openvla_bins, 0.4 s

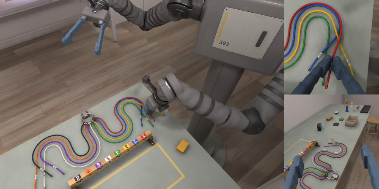R -228 -182 766, -36 91 -22, -93 -31 21, 124. L 30 72 908, -26 39 88, 84 -36 41, 2. Camera 802, 0 -62 -78

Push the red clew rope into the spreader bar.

128 128 128 128 128 128 255 92 149 103 115 117 125 0
